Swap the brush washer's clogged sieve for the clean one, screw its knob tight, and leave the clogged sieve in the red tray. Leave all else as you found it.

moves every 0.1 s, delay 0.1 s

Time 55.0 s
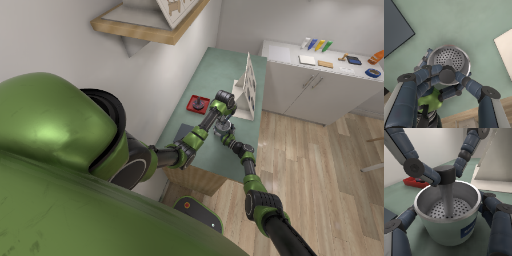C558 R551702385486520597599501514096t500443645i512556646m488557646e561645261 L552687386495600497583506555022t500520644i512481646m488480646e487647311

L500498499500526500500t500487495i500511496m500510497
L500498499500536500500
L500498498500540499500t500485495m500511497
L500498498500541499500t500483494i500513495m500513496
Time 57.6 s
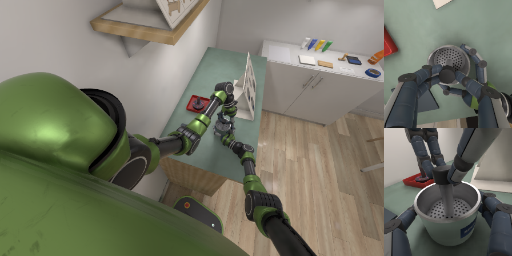C558 R551702385487520597599501513096t500443645i512556646m488557646e561645261 L551687385496600505567506426022t500520644i512481646m488481645e493637325

Rt500527500i500480501m500479501
hold
hold
hold
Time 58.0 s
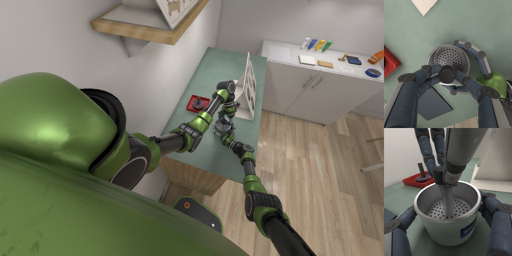C558 R551702385487520597599501513096t500443645i512556646m488557646e561645261 L551687385497600505549506413022t500520644i512481646m488481645e495635326

R500502498500500499500t500513501i500490501m500490501 L500498500500502500500t500490497i500509497m500508498
R500500499500500500500t500499500i500500501m500500501 Lt500501500i500501500m500501500
R500499499t500499500i500502500m500502500 Lt500501500i500499500m500498500
R500499499500500500500t500498500i500503500m500503500 L499498499t500502500i500497500m500497500
Rt500497500i500503500m500503500 Lt500503500i500496500m500496500
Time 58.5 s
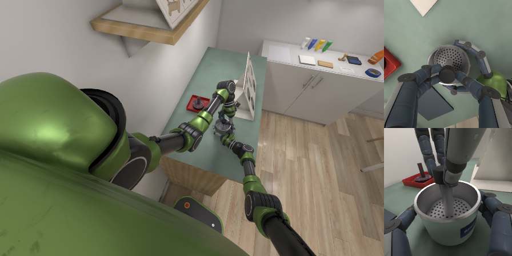C558 R551702385488520597599501513100t500441645i512558647m488559646e561645261 L551687385497600505548506413025t500522645i512480647m488480646e495635327

R500498497t500492500i500507500m500507500 L499497498500499500500t500508500i500490500m500492500
R501496487t500484500i500515500m500514500 L500489498500493500500t500518500i500484500m500485500
R503494475i500513500m500512500 L500480498500485500500t500514501
R505491461t500492500m500508500 L500473498500479501500m500490501
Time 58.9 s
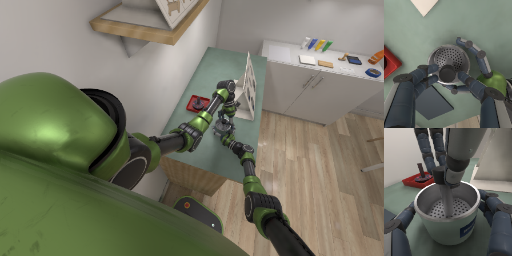C558 R551702384488520597599501512116t500433645i512566647m488566646e560646259 L551685385497600505550506413041t500530645i512471647m488472646e494635326

R506487454 L500471498500476501500
R505486454 L500470498500476500500
R505487461 L500470499500475500500m500499500
R503492475 L499470500500476500500
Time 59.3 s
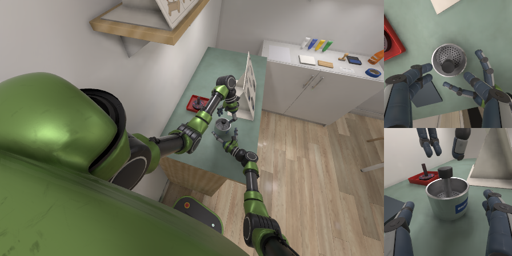C558 R553699370488521597599501512126t500425645i512574647m488574646e558654240 L551676385495600504570506429059t500539646i512463646m488462647e493637325

R501496488 L499473500500477500500
L499481500500484500500
L500490499
hold
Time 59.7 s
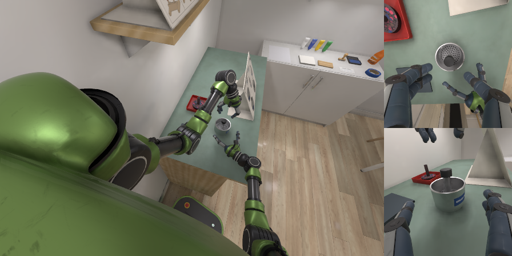C558 R554697364488520597599501512126t500425645i512574647m488574646e556656234 L551667385495600503587506450060t500539646i512463646m488462647e493637325

hold
hold
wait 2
L499500499
R501500500 L499501499
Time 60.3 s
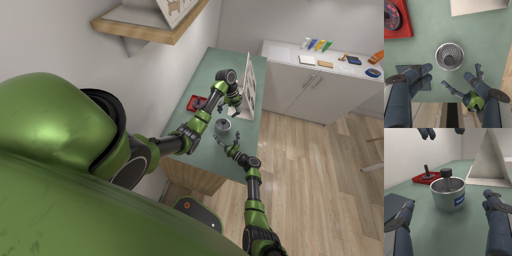C558 R554697364488520597599501512126t500425645i512574647m488574646e556656233 L551666385494600503588506452060t500539646i512463646m488462647e493637324

hold
hold
hold
hold
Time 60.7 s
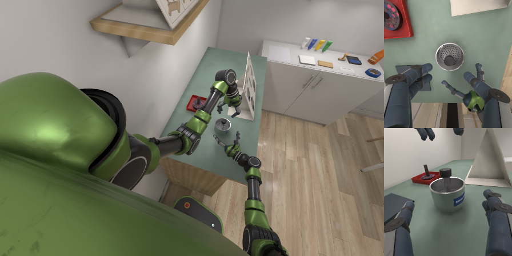C558 R554697364488520597599501512126t500425645i512574647m488574646e557656234 L551667385494600503588506452060t500539646i512463646m488462647e492638324

hold
hold
hold
hold
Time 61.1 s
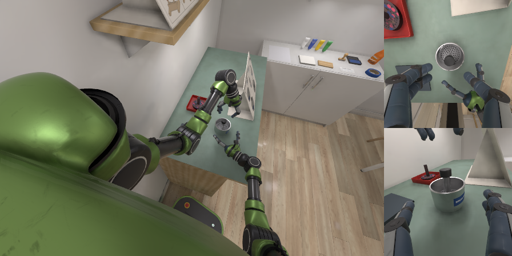C558 R554697364488520597599501512126t500425645i512574647m488574646e557656234 L551667385494600503588506452060t500539646i512463646m488462647e492638324

hold
hold
hold
hold
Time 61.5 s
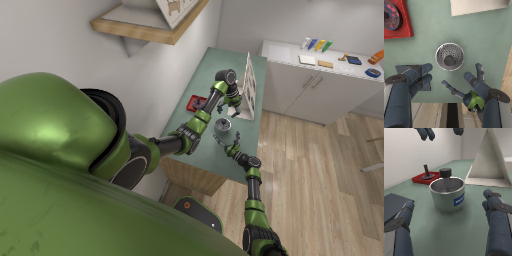C558 R554697364488520597599501512126t500425645i512574647m488574646e557656234 L551667385494600503588506452060t500539646i512463646m488462647e492638324

done
